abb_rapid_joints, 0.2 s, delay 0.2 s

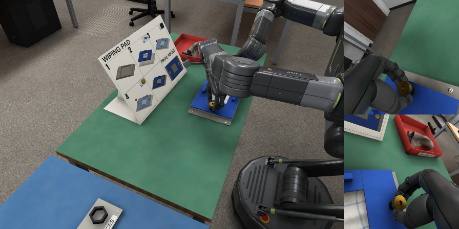R joints 97 24 -105 114 58 -101 133, 455 -102 50, 0 1 -100, 75 -66 -1, 21, tips 15 29 124, 24 65 125, 6 64 125, -10 43 56, -22 41 51. L joints 99 11 -108 74 110 -108 -160, 456 101 50, 0 -1 -100, 75 -66 1, 21, tips 17 -28 124, 23 -65 125, 7 -64 125, -10 -43 56, -22 -41 51. Torso joints 224. Base. Camera 316 836 720, 28 -65 -71, -91 -41 0
T_ROB_R: MoveAbsJ [97.4,24.0,-105.1,114.1,57.9,-101.1,132.8], vmax, fine, tool0;
T_ROB_R: g_MoveTo 20.9;
T_ROB_R: Set_thumb [14.5,28.6,124.4];
T_ROB_R: Set_index [23.7,65.0,125.2];
T_ROB_R: Set_middle [6.1,64.0,124.9];
T_ROB_R: Set_ring [-10.3,42.8,56.2];
T_ROB_R: Set_little [-21.8,41.5,51.1];
T_ROB_L: MoveAbsJ [98.7,11.4,-107.9,74.1,110.1,-108.4,-160.1], vmax, fine, tool0;
T_ROB_L: g_MoveTo 21.4;
T_ROB_L: Set_thumb [17.0,-27.9,124.4];
T_ROB_L: Set_index [23.2,-65.1,125.5];
T_ROB_L: Set_middle [6.8,-63.5,124.7];
T_ROB_L: Set_ring [-9.8,-42.9,55.7];
T_ROB_L: Set_little [-21.7,-41.4,50.7];
Set_torso [224.3];
Set_base [0.0,0.0,0.0];

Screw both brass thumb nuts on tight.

T_ROB_R: MoveAbsJ [99.8,19.7,-107.6,109.2,65.6,-103.4,143.4], vmax, fine, tool0;
T_ROB_R: g_MoveTo 6.2;
T_ROB_R: Set_thumb [19.2,46.4,119.2];
T_ROB_R: Set_index [22.1,56.5,123.0];
T_ROB_R: Set_middle [5.8,58.2,122.0];
T_ROB_R: Set_ring [-10.6,42.4,55.7];
T_ROB_R: Set_little [-21.1,40.6,52.0];
T_ROB_L: MoveAbsJ [100.2,10.3,-110.0,77.7,105.9,-108.3,-167.9], vmax, fine, tool0;
T_ROB_L: g_MoveTo 6.5;
T_ROB_L: Set_thumb [15.3,-45.2,119.0];
T_ROB_L: Set_index [22.0,-56.7,123.2];
T_ROB_L: Set_middle [6.7,-58.8,122.8];
T_ROB_L: Set_ring [-9.9,-42.7,55.8];
T_ROB_L: Set_little [-21.0,-40.6,51.3];
Set_base [0.2,0.0,0.0];
